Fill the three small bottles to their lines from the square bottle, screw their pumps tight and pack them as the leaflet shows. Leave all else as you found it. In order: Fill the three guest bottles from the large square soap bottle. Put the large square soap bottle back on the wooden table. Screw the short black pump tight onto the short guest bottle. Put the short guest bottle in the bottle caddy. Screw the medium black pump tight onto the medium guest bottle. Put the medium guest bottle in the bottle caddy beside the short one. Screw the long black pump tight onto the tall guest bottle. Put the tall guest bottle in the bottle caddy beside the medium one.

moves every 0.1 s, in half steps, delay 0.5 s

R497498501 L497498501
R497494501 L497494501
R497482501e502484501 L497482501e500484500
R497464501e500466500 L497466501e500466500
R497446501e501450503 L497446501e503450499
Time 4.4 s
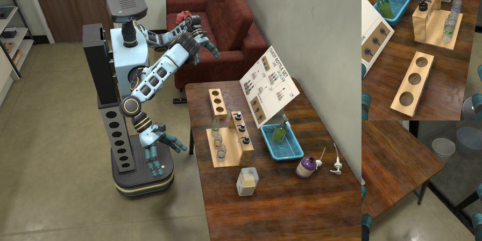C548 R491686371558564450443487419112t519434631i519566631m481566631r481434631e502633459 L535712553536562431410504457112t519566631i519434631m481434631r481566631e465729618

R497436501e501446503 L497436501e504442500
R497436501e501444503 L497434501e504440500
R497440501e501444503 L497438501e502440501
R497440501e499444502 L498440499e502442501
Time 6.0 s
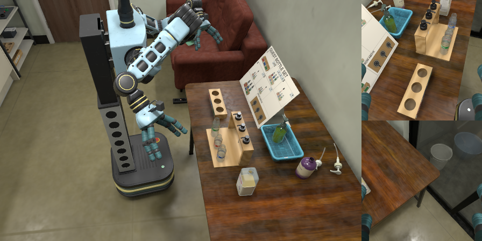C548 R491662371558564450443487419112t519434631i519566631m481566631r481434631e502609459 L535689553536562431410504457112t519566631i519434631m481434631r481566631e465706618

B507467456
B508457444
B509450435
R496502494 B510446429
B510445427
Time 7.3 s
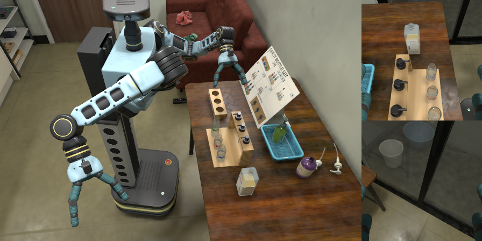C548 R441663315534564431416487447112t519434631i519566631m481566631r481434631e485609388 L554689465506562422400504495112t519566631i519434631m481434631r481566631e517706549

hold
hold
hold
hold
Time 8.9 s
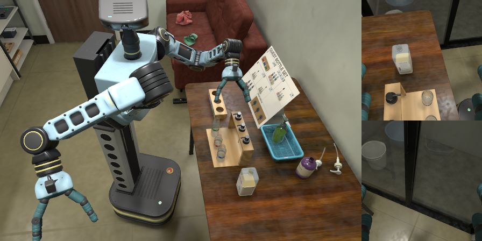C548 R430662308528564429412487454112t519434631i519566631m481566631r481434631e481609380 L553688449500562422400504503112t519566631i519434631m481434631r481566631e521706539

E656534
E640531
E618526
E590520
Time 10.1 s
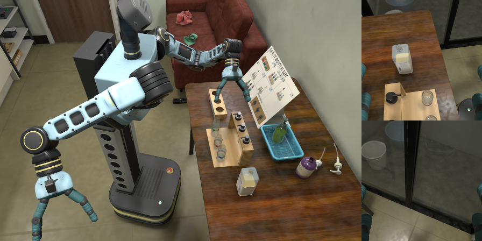C548 R430662308528564429412487454112t519434631i519566631m481566631r481434631e481609380 L553688449500562422400504503112t519566631i519434631m481434631r481566631e521706539

R501498496499502506500 L499502506498498502500
R501496492500504510500 L499506508497496506500
Re540542478 L499506508
R501496496e549568449
R498498500500502502500e549590427
R498500498e539600421
Re527606421
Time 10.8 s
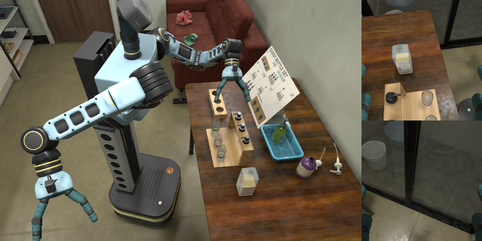C548 R430662307527564429412486454112t519434631i519566631m481566631r481434631e482610380 L553689449500562421400504502112t519566631i519434631m481434631r481566631e520706540

R499498496497502506500t500509500i500491500m500491500r500509500e526598441 L499502506498498502500
R505494485497508518500t500507502i500491503m500491503r500509503e538586478 L499512518494494509500
R515492470494518534500t500501500i500499500m500499500r500501500e558586518 L501524531491488519500
R528490456490526549500t500503499i500497499m500497499r500503499 L505536545485482528500
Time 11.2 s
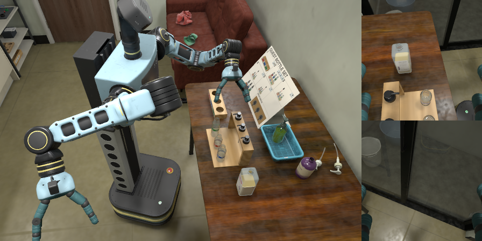C548 R431662307524566429412483456112t519434631i519566631m481566631r481434631e489623371 L553689450500561421400501501112t519566631i519434631m481434631r481566631e520707540

R543492448480530560500t500502498i500499498m500499498r500501498 L507544554482478534500
R558494445469530566500t500503499i500498499m500498499r500502499 L507550558482474538500
R576500446459526564500t500503500i500496500m500496500r500504500e555700596 L506552562484472538500
R595506453451518561500t500512502i500483502m500483502r500517502 L504554561484470538500
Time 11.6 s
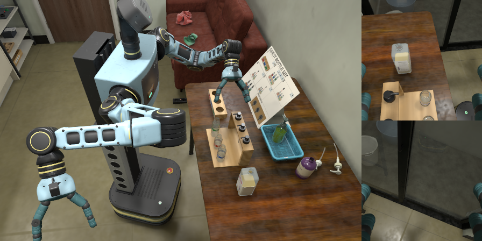C548 R431662305518567427412478458102t519441632i519559632m481559632r481441632e495638365 L553690451500560420400499499112t519566631i519434631m481434631r481566631e517708542

R614514462449506552500t500502500i500498500m500498500r500502500 L504554563484468538500
R630522475448490544500t500508501i500489501m500489501r500511501 L504556563486466536500
R640528485451476537500t500495499i500506499m500506499r500494499 L503556565486466536500e420522519
R647536496461464530500e438642591 L503558565488466537500e423520514
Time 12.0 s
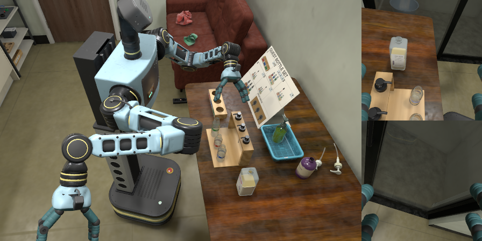C548 R438660296484558420419446477100t519442631i519558631m481558631r481442631e507662376 L555697459500552414403479487112t519566631i519434631m481434631r481566631e506714549

R647544504470454521500t500495499e407650558 L503558565488464537500
R644556510481444515500i500503499m500503499e385646532 L504558563490464535500
R640568513490438511500e376628516 L505558566490462535500
R633580520497432506500e384600513 L505560568492462535500
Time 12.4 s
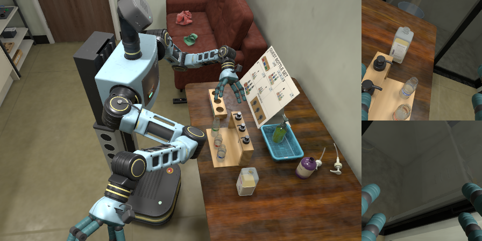C548 R456661289469527409439421498083t519450632i519549632m481549632r481451632e507691395 L556706470506544411414457473112t519566631i519434631m481434631r481566631e493718554

R625590529504428501500e394578515 L505560568494462534500
R617596540511426496500e400562516 L506558564495464530500
R607598550516426490500 L505550558496468526500
R597600563518428487500 L503542545497474520500
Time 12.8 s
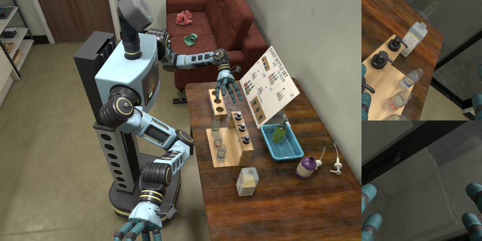C548 R481668289490509401450414497094t519445631i519555631m481555631r481445632e491713403 L557716481515540410431438461112t519566631i519434631m481434631r481566631e480720556

R589602574523430485500 L500530535499480516500
R581602584525432484500 L500518522500488510500
R576600592527436482500e400524514 L500510512
R571598597530440481500e393518509
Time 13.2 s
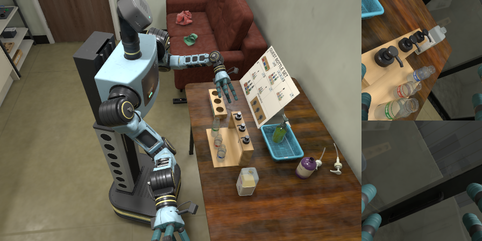C548 R502683294528511405455414477094t519445631i519555631m481555631r481445632e475725406 L559726492527540412454426452112t519566631i519434631m481434631r481566631e470721556

R568598602532444481500 L498500500500498500500
R564598606534446481500
R561596611533448483500
R558594613535450484500
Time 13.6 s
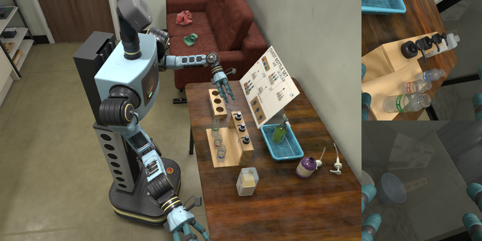C548 R518700306563518424462422451094t519445631i519555631m481555631r481445632e459730410 L559731497532542415466422448112t519566631i519434631m481434631r481566631e467721556

R558590617537454484500e449500502
R555590621539456486500e453498492
R553588622538460490500e464498496
R550584626538462492500e483498505
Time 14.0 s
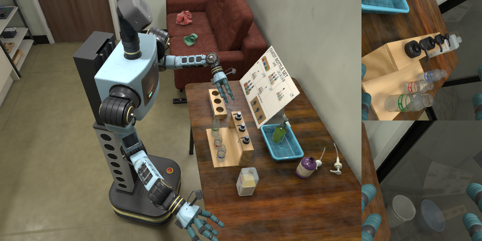C548 R530717323584521450473436428094t519445631i519555631m481555631r481445632e446731413 L559731498533542416467421448112t519566631i519434631m481434631r481566631e467721556

R548580627537468494500e489498508
R543578633537472496500e487498508
R538574636537476498500e485496508
R530572635537482498500e480496509
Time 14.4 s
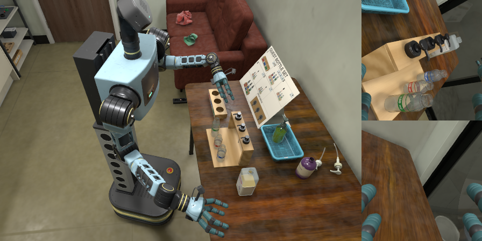C548 R540732343595521477489455412094t519445631i519555631m481555631r481445632e438731413 L560731498533542416467421448112t519566631i519434631m481434631r481566631e467721556

R524564628535488498500e479496505
R514556610531492499500e483496507
R508544588524496500500e488496512
R504530563518498499500e492496509
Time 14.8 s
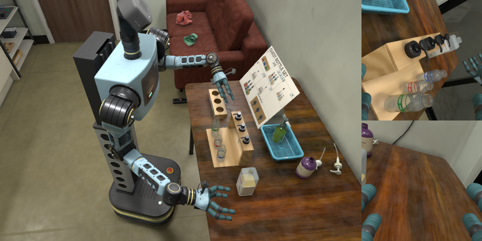C548 R548746364598520498503475403094t519445631i519555631m481555631r481445632e436730415 L560731498533542416467421448112t519566631i519434631m481434631r481566631e467721556

R501518541512498500500e495498503
Re496500499
hold
hold
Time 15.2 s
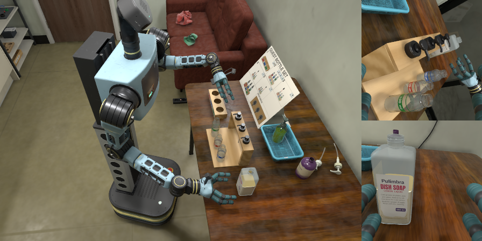C548 R552756385598518508509493401094t519445631i519555631m481555631r481445632e433729417 L560731498533542416467421448112t519566631i519434631m481434631r481566631e467721556

hold
hold
hold
R496498497 L496498499
